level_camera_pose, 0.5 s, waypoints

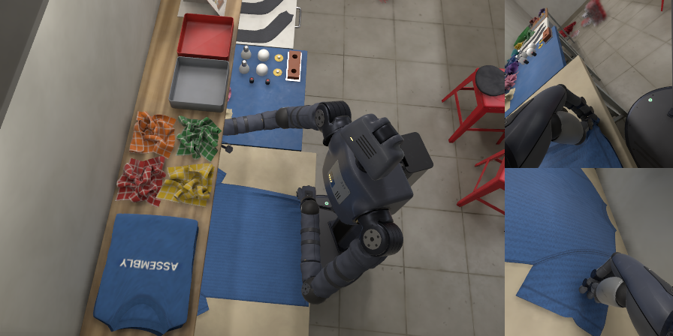R -194 1759 751, 0 100 0, -62 0 -79, 0, tips 13 62 118, 22 48 125, 3 48 126, -12 47 122, -28 49 110. L 270 1768 604, 0 100 1, -10 0 -100, 0, tips 13 -50 119, 22 -56 126, 5 -59 126, -13 -51 122, -28 -51 109. Base. Camera 1784, 1 92 39, 100 -1 0
R451940438500600500438500421000t500500500i500500500m500500500r500500500l500500500 L568942401500600501490500400000t500500500i500500500m500500500r500500500l500500500 B500500500

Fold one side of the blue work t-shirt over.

R452939438499600499438499421042t500456507i501529499m499528499r500529500l500529500 L568942401500600500490500400000t507473482i497524488m500516493r500501500
